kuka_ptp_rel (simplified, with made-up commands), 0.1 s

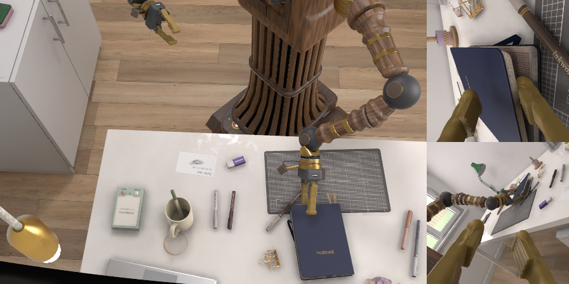R joints 117 24 1 104 -109 82 -101, 427 -138 221, 7 100 -2, 40 -4 -91, 32. L joints 84 69 50 104 6 68 53, 471 536 50, 60 60 -53, -19 -54 -82, 39. Torso joints 380. Camera 983 791 1484, -28 -38 -88, -75 65 -5

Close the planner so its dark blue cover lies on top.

L: PTP_REL {A1 -0.02, A2 -0.04, A3 -0.03, A4 0.60, A5 -0.04, A6 0.63, A7 0.12}
L: GRIP(39.7)
